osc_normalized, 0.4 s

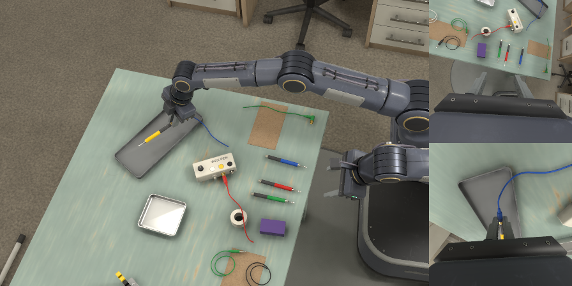R 79 -879 845, 10 -31 -95, 70 70 -15, 10. L 304 -390 997, -14 -52 -84, -99 2 16, 60. Camera 948 -432 2313, -47 -18 -86, -17 98 -11

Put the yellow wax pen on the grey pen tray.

[0.000, -0.032, -0.081, -0.007, 0.001, -0.016, 1.00, 0.000, 0.002, 0.001, 0.000, 0.000, 0.000, -0.10]
